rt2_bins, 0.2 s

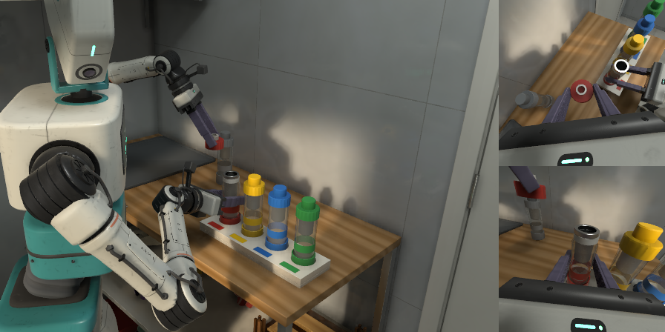R 425 209 946, 73 61 -31, 64 -77 0, 50. L 390 350 1073, 50 -17 -85, -31 -95 0, 56. Camera 187 -981 1547, 21 90 -38, 98 -22 4

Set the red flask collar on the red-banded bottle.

0 128 128 128 128 128 128 178 136 90 136 129 128 106 167
